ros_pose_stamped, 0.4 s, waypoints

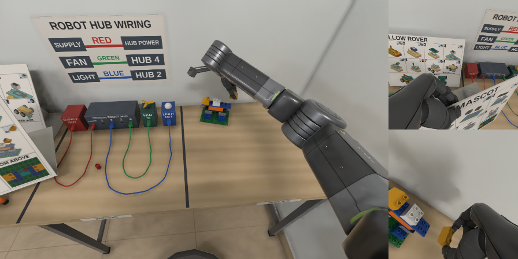R 643 -263 155, -18 -40 -90, 92 -39 -1, 16, tips 16 25 124, 15 66 125, 6 46 63, -10 43 56, -22 42 51. L 438 580 352, -12 -64 -76, -94 -17 29, 0, tips 15 -40 124, 21 -52 125, 4 -51 124, -13 -49 121, -28 -50 110. Base. Head -9 45. Camera 96 -10 573, 66 -11 -74, -16 -99 1
right_pose: {position: {x: 0.6425, y: -0.2629, z: 0.1546}, orientation: {x: 0.813, y: 0.537, z: -0.191, w: 0.123}}
right_gripper: {position: 0.0156}
right_thumb: {thumb_x: 0.0160, thumb_y: 0.0253, thumb_z: 0.1243}
right_index: {index_x: 0.0154, index_y: 0.0662, index_z: 0.1254}
right_middle: {middle_x: 0.0064, middle_y: 0.0456, middle_z: 0.0628}
right_ring: {ring_x: -0.0104, ring_y: 0.0433, ring_z: 0.0557}
right_little: {little_x: -0.0220, little_y: 0.0416, little_z: 0.0511}
left_pose: {position: {x: 0.4378, y: 0.5801, z: 0.3516}, orientation: {x: 0.748, y: -0.566, z: 0.154, w: 0.312}}
left_gripper: {position: 0.0000}
left_thumb: {thumb_x: 0.0153, thumb_y: -0.0402, thumb_z: 0.1239}
left_index: {index_x: 0.0211, index_y: -0.0524, index_z: 0.1253}
left_middle: {middle_x: 0.0043, middle_y: -0.0510, middle_z: 0.1245}
left_ring: {ring_x: -0.0131, ring_y: -0.0491, ring_z: 0.1213}
left_little: {little_x: -0.0279, little_y: -0.0498, little_z: 0.1095}
base: {forward: 0.0000, left: 0.0000, turn_left: 0.000}
head: {pan: -0.158, tilt: 0.784}

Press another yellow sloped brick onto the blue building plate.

right_pose: {position: {x: 0.6641, y: -0.2512, z: 0.1108}, orientation: {x: 0.804, y: 0.551, z: -0.184, w: 0.127}}
right_gripper: {position: 0.0006}
right_thumb: {thumb_x: 0.0178, thumb_y: 0.0433, thumb_z: 0.1193}
right_index: {index_x: 0.0172, index_y: 0.0489, index_z: 0.1202}
right_middle: {middle_x: 0.0064, middle_y: 0.0448, middle_z: 0.0635}
right_ring: {ring_x: -0.0107, ring_y: 0.0436, ring_z: 0.0554}
right_little: {little_x: -0.0216, little_y: 0.0416, little_z: 0.0511}
left_pose: {position: {x: 0.4378, y: 0.5796, z: 0.3526}, orientation: {x: 0.748, y: -0.566, z: 0.153, w: 0.312}}
left_thumb: {thumb_x: 0.0193, thumb_y: -0.0783, thumb_z: 0.1019}
left_index: {index_x: 0.0187, index_y: -0.0278, index_z: 0.1116}
left_middle: {middle_x: 0.0048, middle_y: -0.0419, middle_z: 0.1196}
left_ring: {ring_x: -0.0113, ring_y: -0.0444, ring_z: 0.1190}
left_little: {little_x: -0.0279, little_y: -0.0504, little_z: 0.1096}
base: {forward: 0.0001, left: 0.0001, turn_left: 0.000}
head: {pan: -0.157, tilt: 0.783}
